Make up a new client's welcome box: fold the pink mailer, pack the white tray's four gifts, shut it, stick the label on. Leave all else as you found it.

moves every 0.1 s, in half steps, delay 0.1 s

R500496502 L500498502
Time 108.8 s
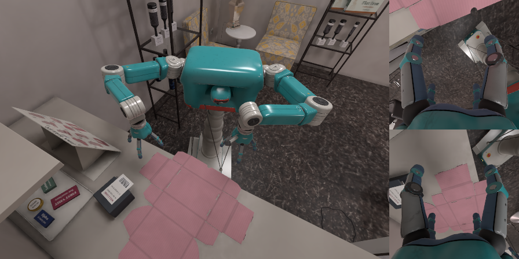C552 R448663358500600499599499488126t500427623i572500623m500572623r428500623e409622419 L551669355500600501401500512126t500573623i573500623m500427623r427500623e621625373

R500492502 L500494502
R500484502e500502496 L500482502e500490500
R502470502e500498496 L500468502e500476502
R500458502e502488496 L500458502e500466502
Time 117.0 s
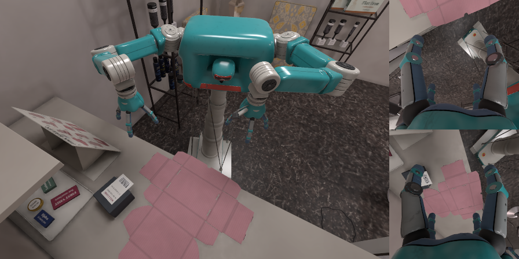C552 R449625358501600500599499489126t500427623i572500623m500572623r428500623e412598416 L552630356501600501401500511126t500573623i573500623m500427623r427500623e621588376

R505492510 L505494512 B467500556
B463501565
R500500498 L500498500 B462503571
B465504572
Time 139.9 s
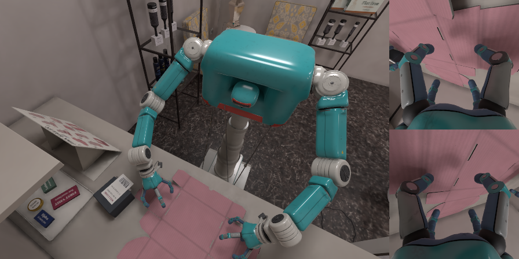C552 R467692308530582451542442430096t500445623i555500623m500555623r445500623e451649406 L540694273442582499582558502095t500555623i554500624m500446624r446500624e625647318

R548502584499504498500 L538508586501508502500
R548504579499504498500 L512516565
R548506566499504498500 L489526541500502500500
R542516535 L485520519500502500500
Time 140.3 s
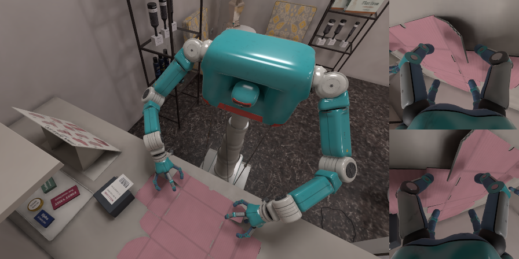C552 R477693325529581449539441429096t500445623i555500623m500555623r445500623e448656422 L545697288441581501581559499095t500555623i554500624m500446624r446500624e639654325

R536524505500502500500 L492506506
R534516488 L487496506
R532502484497500499500 L477492516499500503500
R528486484495498498500 L472484520500500504500
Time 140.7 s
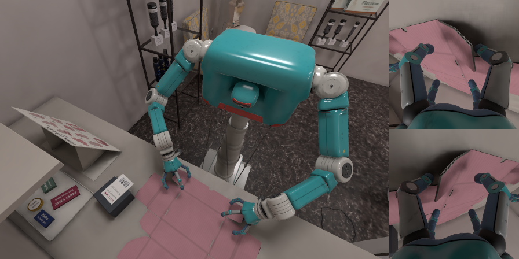C552 R484697326528581448538441429096t500445623i555500623m500555623r445500623e451660425 L542699291441581502581559498095t500555623i554500624m500446624r446500624e637656326

R524478486492500497500 L477478520500500509500
R525470488488500493500 L481472516501500515500
R525468492481500489500 L484468517502500521500
R529470495470500484500 L480468523501500533500
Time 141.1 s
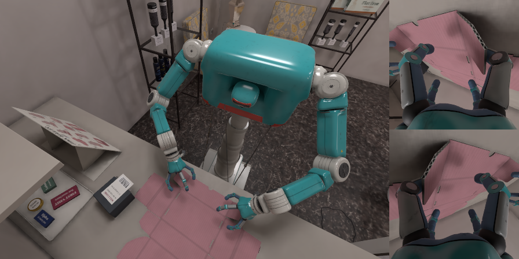C552 R490693323531576443536434433096t500445623i555500623m500555623r445500623e453661423 L537695294435576502576565498096t500555623i554500624m500446624r446500624e636657327

R535476494461500479500t500501500 L478476528501500544500
R538490490463500480500 L475492530501500542500
R539508488472500485500t500502500 L473508527501500533500
R530520488484500490500 L474520519501500520500t500498501
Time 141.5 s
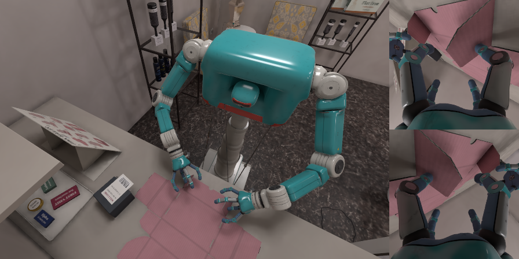C552 R496689321539557428527418450098t500443623i555500623m500555623r445500623e458667430 L533691299418557502557582498097t500556623i554500624m500446624r446500624e639663334

R520524490494500496500t500503500 L482524513
R509516496 L492516506
R504506498
hold
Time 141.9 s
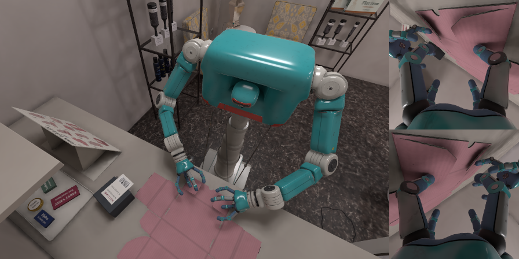C552 R500693319541550424524413456094t500447623i555500623m500555623r445500623e462669430 L528695302413550502550587499094t500553624i554500624m500446624r446500624e636667338

Rt500499501
Lt500502500
Rt500498500
Rt500498500
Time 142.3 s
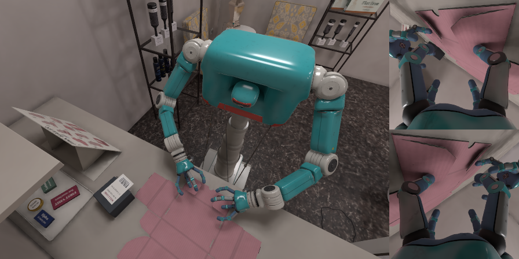C552 R500693319541550424524413456094t500447624i555500623m500555623r445500623e462669430 L529695302413550502550587499094t500553624i554500624m500446624r446500624e636667338

R501498502 Lt500503500
R502500508t500498500 L500502500t500503499
R504504518t500497500 L501504502t500503499
R512502530500498500500 L509502518t500503499
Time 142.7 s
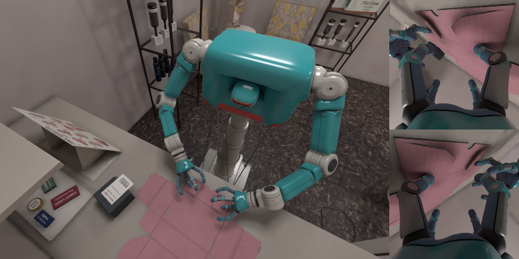C552 R500693319541550424524413456094t500447624i555500623m500555623r445500623e462670431 L528695302413550502550587499094t500553624i554500624m500446624r446500624e636667338

R520500541500496500500 L520502537500498500500t500504500
R526500549500496500500t500496499 L528500553500496500500t500505500
R527500551500496500500t500495499 L531500558500494500500
R526500549501494497500e509508540 L531500558500494500500t500507499
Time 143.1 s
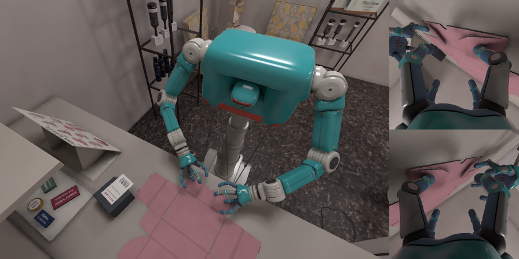C552 R505694328543550425525413457094t500447623i555500623m500555623r445500623e462671437 L533696310413550500550587499093t500552623i554500624m500446624r446500624e641669343

R526500548502494499500 L530502557502494499500
R520496537500496500500t500499500 L526500548
R514496529t500502500 L519498535500498500500t500498501
R507496514 L509498518500498500500
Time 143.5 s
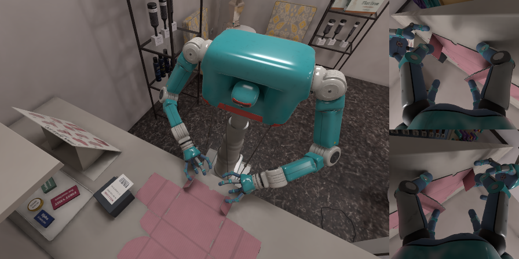C552 R509694337545550426526414457098t500443623i555500623m500555623r445500623e464672445 L538696320414550498550586501099t500558622i554500624m500446624r445500624e649672352

R503494505500498500500 L503494505
R495478503 L506476499t500498500
R487458506 L513456494
R475438512506500504500 L524438486501500493500
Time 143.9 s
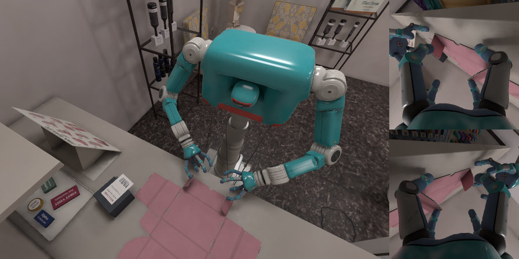C552 R509691339546550427526413457096t500445623i555500623m500555623r445500623e463672447 L540693321414550497550586502096t500555623i554500624m500446624r445500623e651672354

R461430515515500508500 L533432477500500482500
R441436502522500514500 L533438455499500476500
R430452485524500517500 L526452436501500470500
R431478458520500513500 L505476420501500475500
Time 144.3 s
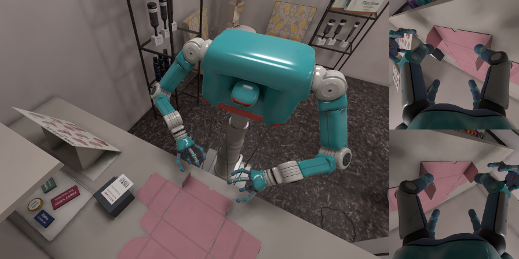C552 R499678340542562433533421448096t500445623i555500623m500555623r445500623e454666443 L546681314421562497562579502095t500554623i554500624m500446624r445500623e653666344

R431498436515500508500 L485496410500500482500
R433508426512500507500e488472430 L474508406500502487500e442472446
R434508425511500508500 L471508405500500487500
R435508427511500508500 L473508404500500487500
